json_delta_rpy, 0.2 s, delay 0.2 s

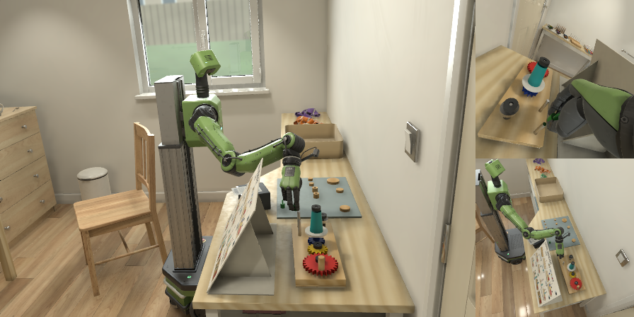R 475 -676 116, 7 -4 -100, -23 -97 2, 8, tips 15 34 124, 23 57 125, 5 58 125, -10 43 56. Base. Camera 442 -1955 737, -12 94 -32, 99 10 -6

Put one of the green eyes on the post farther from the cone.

{"arm": {"position": {"x": 3.9, "y": 2.5, "z": -1.3}, "rotation": {"roll": -0.4, "pitch": -0.3, "yaw": 0.4}, "grip": 0.00}}
